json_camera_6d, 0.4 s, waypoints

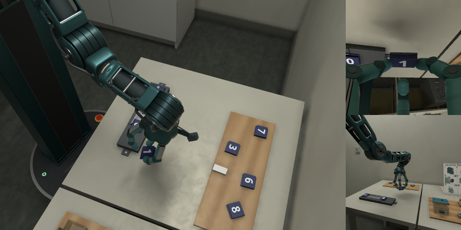R -81 92 868, -44 57 69, -53 45 -71, 38, tips 0 -30 153, 26 15 153, -19 11 151. Camera 1606, 0 -59 -81
{"arm": {"position": [-0.081, 0.092, 0.868], "rotation": [0.722, 0.684, -0.106, -0.535, 0.454, -0.713], "gripper": 0.038, "thumb": [0.000, -0.030, 0.153], "index": [0.026, 0.015, 0.153], "middle": [-0.019, 0.011, 0.151]}}

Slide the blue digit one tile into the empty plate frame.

{"arm": {"position": [-0.140, 0.064, 0.947], "rotation": [0.478, 0.878, 0.017, -0.678, 0.381, -0.629], "gripper": 0.024, "thumb": [0.000, -0.025, 0.151], "index": [0.021, 0.012, 0.151], "middle": [-0.019, 0.011, 0.151]}}
